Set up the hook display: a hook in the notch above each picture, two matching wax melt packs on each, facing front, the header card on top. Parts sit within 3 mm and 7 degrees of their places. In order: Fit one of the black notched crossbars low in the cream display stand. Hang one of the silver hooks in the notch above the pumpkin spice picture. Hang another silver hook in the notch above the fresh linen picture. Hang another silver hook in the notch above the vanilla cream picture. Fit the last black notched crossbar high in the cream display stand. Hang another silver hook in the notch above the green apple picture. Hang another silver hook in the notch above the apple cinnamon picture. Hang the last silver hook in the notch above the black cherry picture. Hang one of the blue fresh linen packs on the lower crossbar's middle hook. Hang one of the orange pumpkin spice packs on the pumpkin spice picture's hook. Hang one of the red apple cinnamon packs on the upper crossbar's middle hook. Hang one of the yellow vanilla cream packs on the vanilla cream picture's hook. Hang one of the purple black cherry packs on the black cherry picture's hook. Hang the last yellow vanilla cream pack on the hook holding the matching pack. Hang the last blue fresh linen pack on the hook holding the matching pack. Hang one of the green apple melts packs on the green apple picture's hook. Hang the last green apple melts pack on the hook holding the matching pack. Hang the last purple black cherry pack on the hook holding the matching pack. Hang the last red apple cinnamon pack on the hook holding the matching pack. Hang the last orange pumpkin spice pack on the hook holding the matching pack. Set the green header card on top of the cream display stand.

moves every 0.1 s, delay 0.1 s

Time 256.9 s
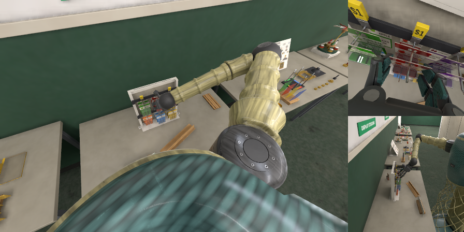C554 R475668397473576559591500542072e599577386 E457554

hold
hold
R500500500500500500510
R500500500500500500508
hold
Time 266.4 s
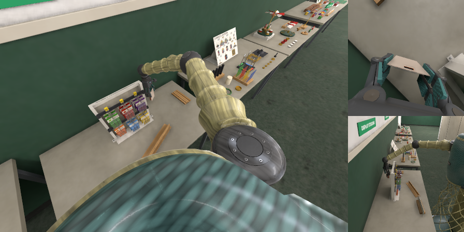C554 R447705467511599497478500403072e521593400 E457554

R494445492500475499500e517468505
R494445493500474499500e517469503
R494446493500474499500e515471502
R494446491499474499500
R495446490499475500500e516472500
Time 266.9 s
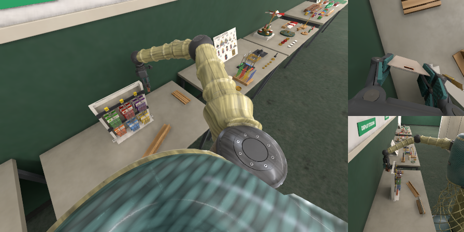C554 R444676463512599504525501403072e531576402 E457554

R494446488500475500500e518475499
R495447486500474499500e515477499
R495448483500474499500e515476498
R496449479500475499500e517476497
R497451476499475499500e518477496
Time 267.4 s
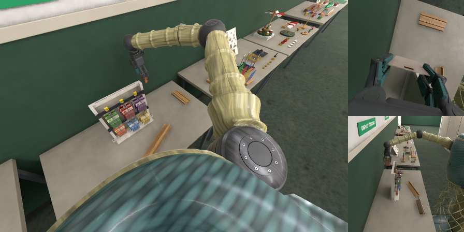C554 R441646456509599510568501427072e541561402 E457554

R498452472499475500500e519479496
R499457468500476500500e520483496
R500461463500478499500e518486496
R502466458499480499500
R503472454499482500500
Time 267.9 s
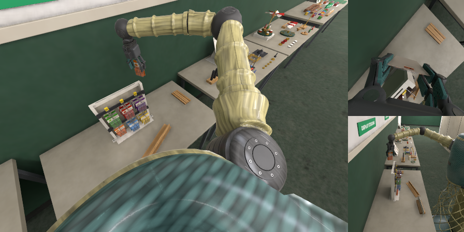C554 R440622439505599513593501464072e552551399 E457554

R505481450499486500500e517494496
R506488447499489499500e517496496
R508496447499492499500e514498497
R508502446499494500500e511501498
R508508446499496500500e510501498
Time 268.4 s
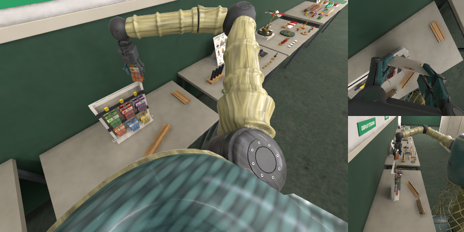C554 R444615408501599514599501488072e563547397 E457554

R508513447499498500500e505502499
R506518449499498499500e501504501
R505523451499497499500e497506502
R502530454499497500500
R500535457499497500500
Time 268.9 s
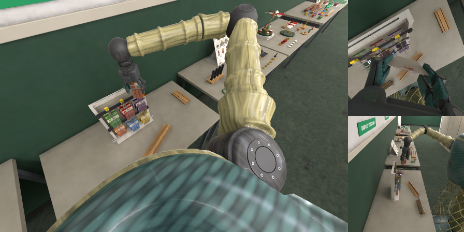C554 R447626381501599514600500494072e563549397 E457554

R498540463499496500500e482512505
R495544469499496500500e479516506
R493547474499496500500e478519507
R492548479499495500500e475520506
R491550483499495500500e474523505
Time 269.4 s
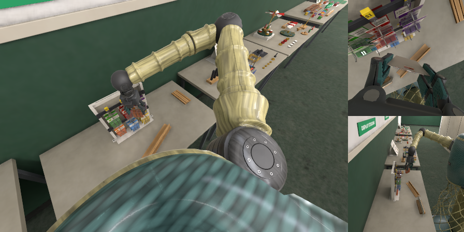C554 R445651365500599513600500502072e551558401 E457554

R489551487499496500500e475523505
R488552491500496501500e473524503
R487552495500495501500e474525502
R487552497500495500500e476527502
R486551500500496500500
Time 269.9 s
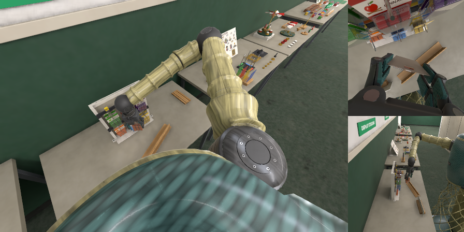C554 R438680360499599513599500511072e536572402 E457554

R485552502500496501500e477528499
R485551503500495501500e479529498
R486550504500496501500e479528497
R487546504500497501500e480526496
R491538503500497500500e485523496
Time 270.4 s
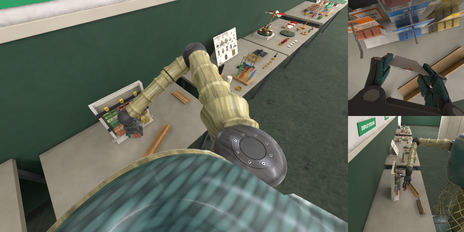C554 R431708361498599512598500518072e523587401 E457554

R495529503
R498519501
R499510501501500501500
R500504500
hold
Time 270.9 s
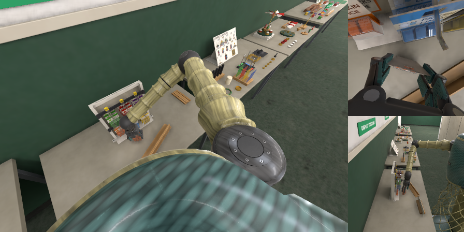C554 R429717362497599513598500520072e519592400 E457554

R500501500
hold
R500501501499500500512
hold
R500501500500500500500
hold
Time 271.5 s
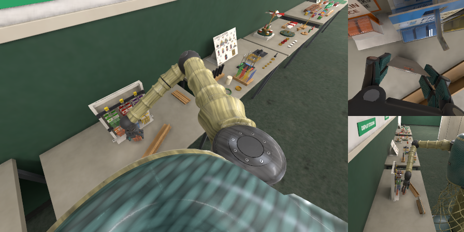C554 R429718362497599512598500520083e519592400 E457554

R500499500501500500500
R500500500506500501500
R500501500513500502500
R500502499518500504500
R499501500520500504500e485511496
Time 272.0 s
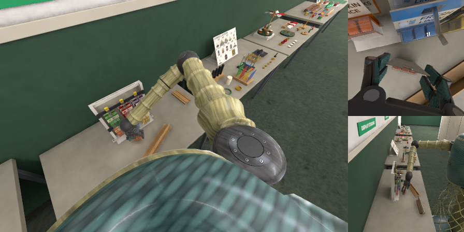C554 R429718362495597525598500520084e515593399 E457554

R499501500516500503500
R499501500510500502500
R500500500505500501500
R500500499502500501500
hold
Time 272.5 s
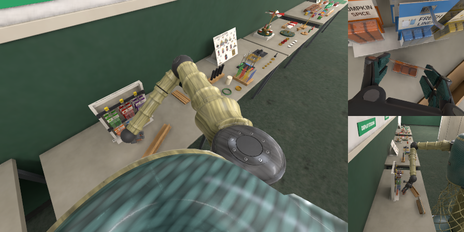C554 R429718362491589544598500520084e511597398 E457554

hold
R500499500
R499498500500501499485
hold
R500500500500500500500
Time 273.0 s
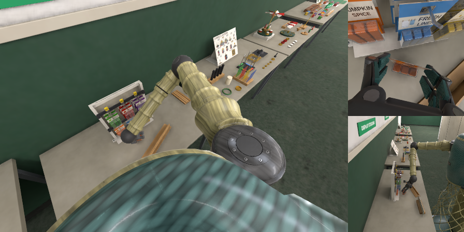C554 R429718362491589545598500519080e510597398 E457554

hold
R500499500
R500490500
R500481499
R501479497
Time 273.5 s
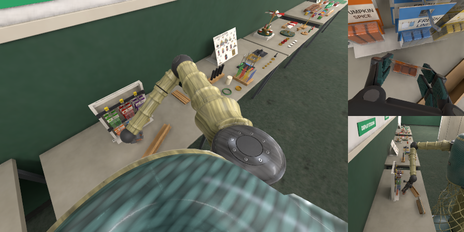C554 R429716362491589545598500520072e511595398 E457554

R503480494500499500500
R503477486500495501500
R502476477500491501500e503489502
R496483475500487500500
R490493477501484500500
